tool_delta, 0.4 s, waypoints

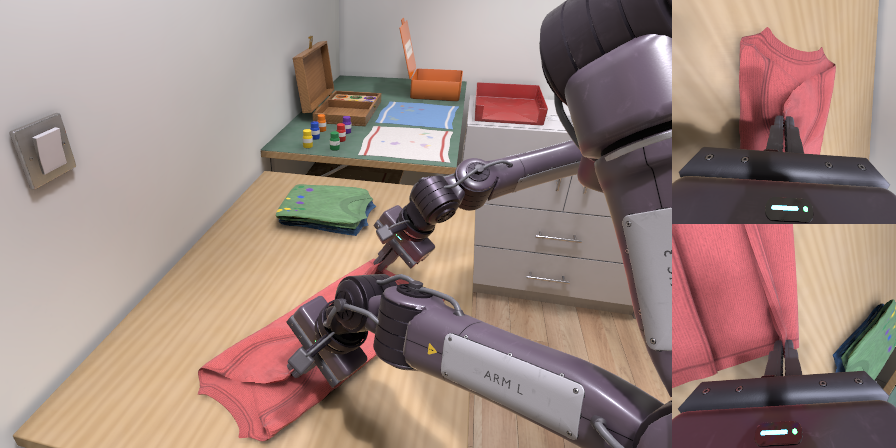R 86 568 809, -39 86 32, -61 -50 62, 3. L -66 556 521, -48 83 28, -59 -54 60, 3. Base. Camera 595, -1 51 86, 100 1 0

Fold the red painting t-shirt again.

R500497503496500500497 L499492507500500500499
